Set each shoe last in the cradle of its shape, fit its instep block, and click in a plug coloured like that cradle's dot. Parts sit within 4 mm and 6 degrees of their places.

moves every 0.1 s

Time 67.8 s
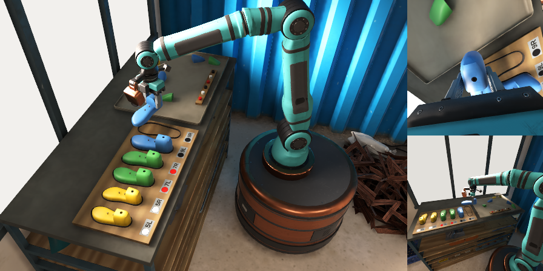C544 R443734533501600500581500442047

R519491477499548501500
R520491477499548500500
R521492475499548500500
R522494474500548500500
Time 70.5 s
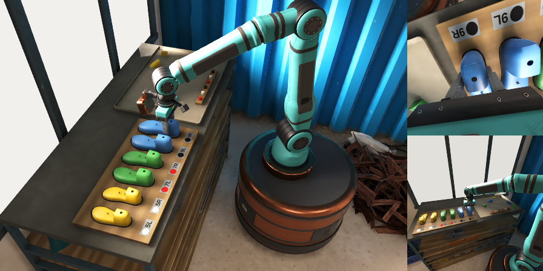C544 R461748512500600500468500405047

R501505500
hold
hold
R501500501500500501514
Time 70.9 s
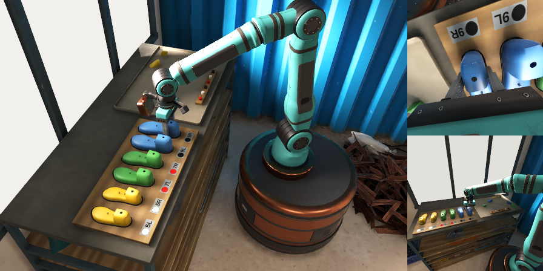C544 R461750512500600500468500405047

hold
hold
hold
R501497500
R501487500
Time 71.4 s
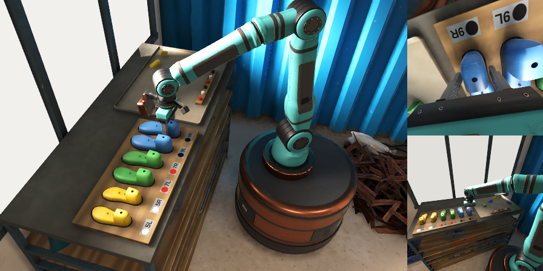C544 R461750512500600500468500405061

R501474500
R501459501
R501449504
R499449515500498500500
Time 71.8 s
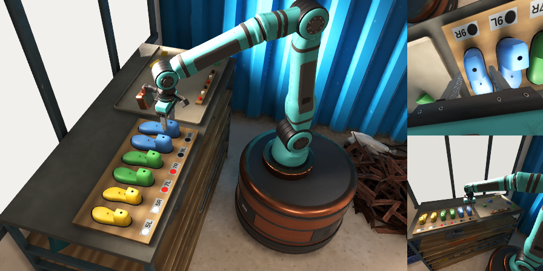C544 R461739512499600500468500405061

R496456529500497500487
R492471549500494500500
R488484565500491500500
R487496576500489499500
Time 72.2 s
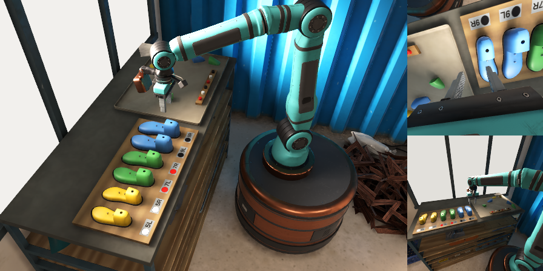C544 R458728525500600499474499403048

R486503581500487500500
R486507582501485500500
R486509582501484500500
R486509582501483500500
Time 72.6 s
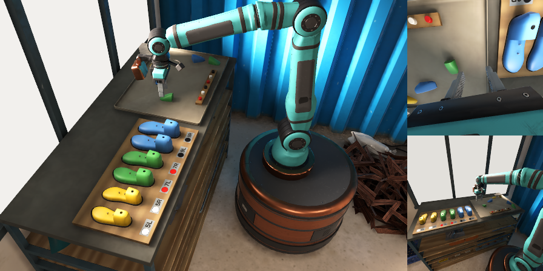C544 R452730551500600499490499401048

R486509582501483500500
R486509582501482501500
R486510582501482501500
R486509582501482501500
